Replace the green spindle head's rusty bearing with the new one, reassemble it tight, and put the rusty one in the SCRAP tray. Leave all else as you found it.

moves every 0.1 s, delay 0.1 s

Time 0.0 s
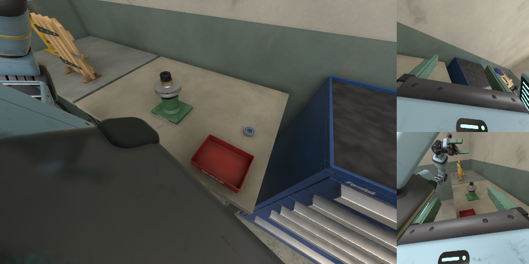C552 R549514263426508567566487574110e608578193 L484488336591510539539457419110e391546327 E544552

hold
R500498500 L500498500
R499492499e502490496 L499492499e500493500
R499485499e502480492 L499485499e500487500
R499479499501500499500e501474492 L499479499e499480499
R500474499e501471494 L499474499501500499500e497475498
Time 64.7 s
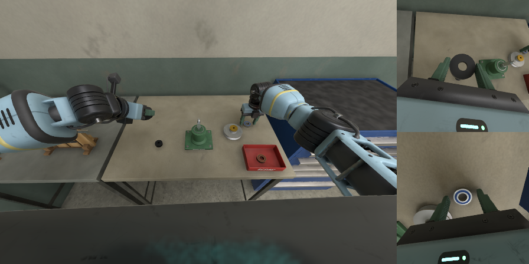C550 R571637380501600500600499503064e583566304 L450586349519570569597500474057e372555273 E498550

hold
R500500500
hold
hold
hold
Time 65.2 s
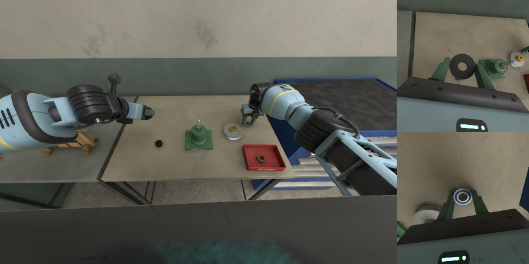C550 R571637379501600500600499503041e583566304 L450586349519570569597500474057e372555273 E498550

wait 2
R500489500500499500500
R500477500500496501500
R500463500500490501500
R499453499500484500500
R495447498500480500500
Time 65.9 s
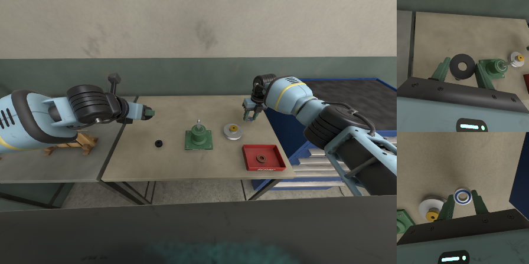C550 R571622379500600501598500517041e589560304 L450586349519570569597500474057e372555273 E498550

R489446495499477500500
R479451492499475500500
R471456489500474500500
R461466485500475500500
R454476482500477500500
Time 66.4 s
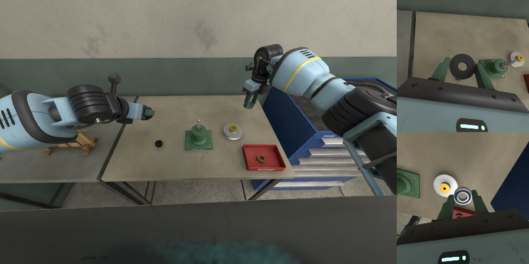C550 R558597374500600501580499559041e592549305 L450586349519570569597500474057e372555273 E498550

R449486480500479500500
R448493479500481500500
R448498479499482500500
R448500479499483500500
R448501479500484501500
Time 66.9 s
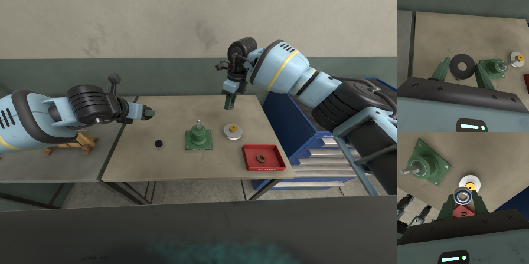C550 R530593363501600500554499584041e583548308 L450586349519570569597500474057e372555273 E498550

R448501479500484501500
R449501480500484500500
R452501482500485500500
R462500486500488500500
R475500490500492501500
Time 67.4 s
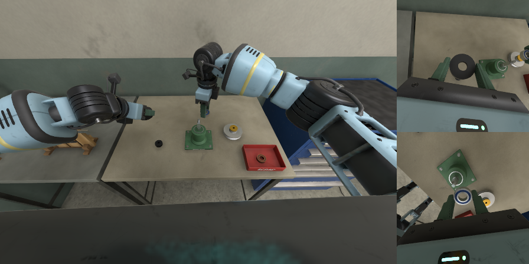C550 R504594353500600500528500596041e568548310 L450586349519570569597500474057e373555273 E498550

R488500495500496501500
hold
hold
hold
R501507500
R502515500
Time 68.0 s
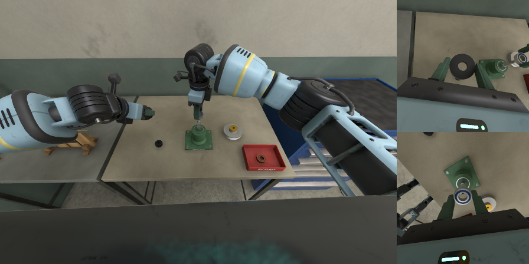C550 R501594352499600500525500597041e566549310 L450586349519570569597500474057e372555273 E498550

R502519500
R500519500
R500519499
R500519499
R500518500
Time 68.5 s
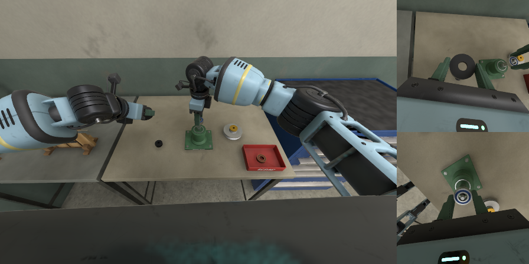C550 R502604352499600500525500597041e567554309 L450586349519570569597500474057e373555273 E498550

R500518500500504499500
R500513500500524499500
R500508500500546500500
R500507500500556500500
R501507500499558500500
